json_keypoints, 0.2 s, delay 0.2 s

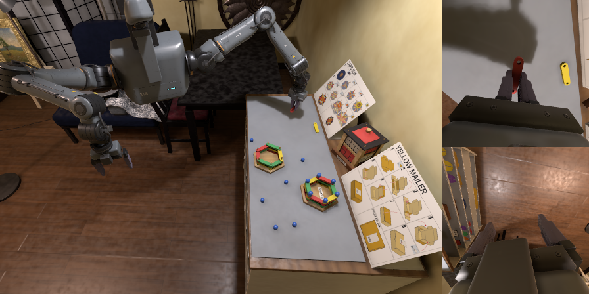R 463 -222 278, 0 0 -100, 0 -100 0, 94. L 158 747 91, 0 1 -100, 83 56 0, 17. Base. Camera 1121 44 1011, -65 16 -75, 28 96 -4
{"right": {"points": [463.3, -222.3, 397.6, 463.3, -165.5, 277.5, 463.2, -279.5, 277.7]}, "left": {"points": [157.5, 746.1, 211.0, 172.8, 757.3, 91.1, 142.4, 736.6, 90.9]}, "base": [0.0, 0.0, 0.000]}

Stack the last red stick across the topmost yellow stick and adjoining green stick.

{"right": {"points": [463.2, -222.5, 397.6, 463.2, -165.6, 277.6, 463.2, -279.6, 277.7]}, "left": {"points": [236.0, 683.0, 216.8, 244.7, 688.3, 96.8, 227.2, 678.6, 96.8]}, "base": [0.1, 0.1, 0.000]}
